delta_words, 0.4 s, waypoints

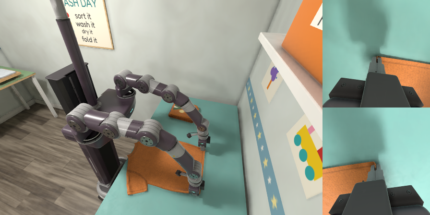R 185 861 340, 16 99 -5, -31 0 -95, 4. L 286 863 623, 16 99 -4, -31 1 -95, 3. Base. Camera 1662, 0 63 78, 100 0 0

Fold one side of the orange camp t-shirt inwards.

R left 5 up 6 near 11 tipaway 0 open 47 L right 0 open 2 B500500500
